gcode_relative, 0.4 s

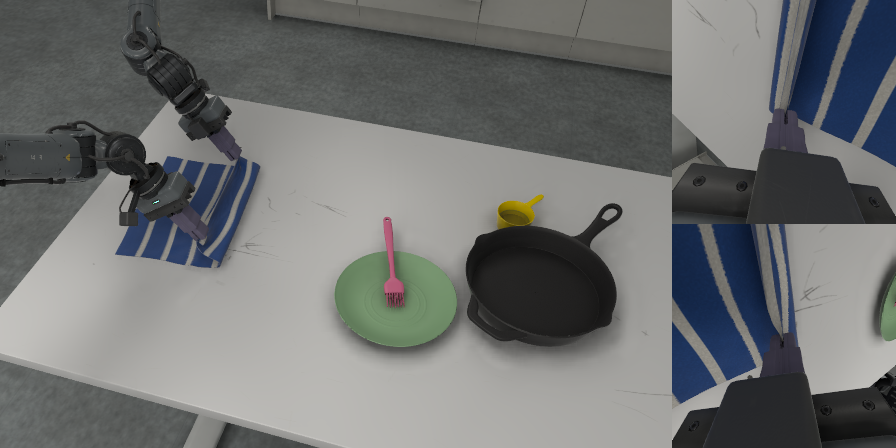R 262 -120 54, 56 2 -83, 83 2 56, 2. L 260 123 54, 55 -1 -83, -83 1 -55, 2. Base. Camera 649 -956 952, -11 70 -70, 99 17 2

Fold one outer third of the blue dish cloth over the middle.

T1 G91 G1 X-25.0 Y-0.7 Z-15.7 A0.5 B-7.1 C-1.1 S1.1
T2 G91 G1 X-25.3 Y-0.1 Z-14.7 A-0.2 B-7.3 C0.6 S0.8
